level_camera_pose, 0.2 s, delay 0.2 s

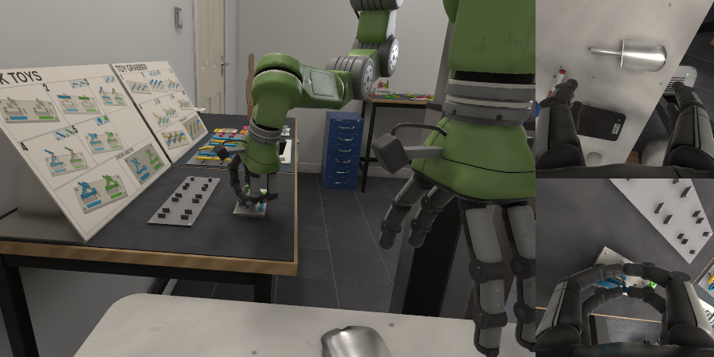R -32 278 671, -20 93 32, -49 -38 79, 0, tips 18 -8 130, 18 6 130, -18 10 131, -18 -11 131. L 174 192 282, 0 100 0, -19 0 98, 126, tips 18 74 147, 18 -74 147, -18 -74 147, -18 74 147. Base. Camera 1108, 1 34 94, 100 -4 0
R492570418480593532451462579000t500500500i500500500m500500500r500500500 L543548320500600500481500598126t500500500i500500500m500500500r500500500 B500500500

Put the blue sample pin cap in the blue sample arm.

R492570418484595526450470581001t500501499i500498499m500496498r500505498
